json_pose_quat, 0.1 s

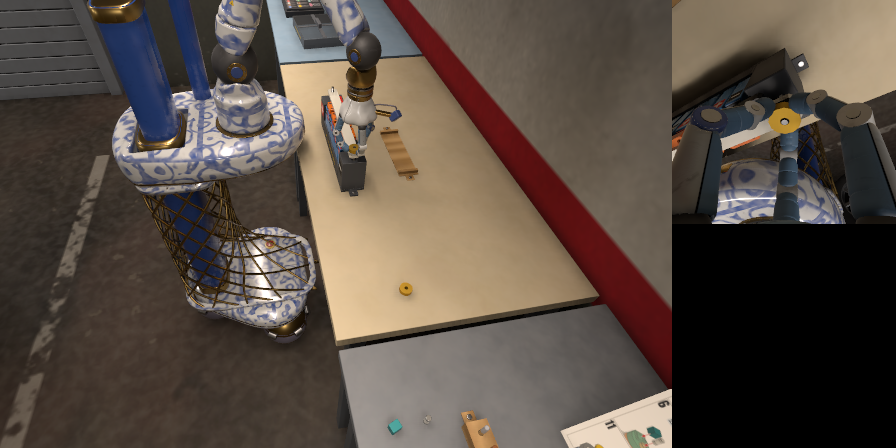R 337 -179 989, 0 0 -100, -85 -53 0, 22, tips 0 -18 146, 18 4 145, -15 15 146. Base. Camera 115 -961 1607, 15 64 -75, 98 -19 3
{"arm": {"position": [0.337, -0.179, 0.989], "rotation": [0.002, -0.874, 0.487, 0.002], "gripper": 0.022, "thumb": [0.000, -0.018, 0.146], "index": [0.018, 0.004, 0.145], "middle": [-0.015, 0.015, 0.146]}, "base": [0.000, 0.000, 0.000]}

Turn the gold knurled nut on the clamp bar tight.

{"arm": {"position": [0.336, -0.180, 0.990], "rotation": [0.003, -0.866, 0.500, 0.002], "gripper": 0.007, "thumb": [0.001, 0.001, 0.136], "index": [-0.010, 0.010, 0.132], "middle": [0.000, -0.013, 0.131]}}
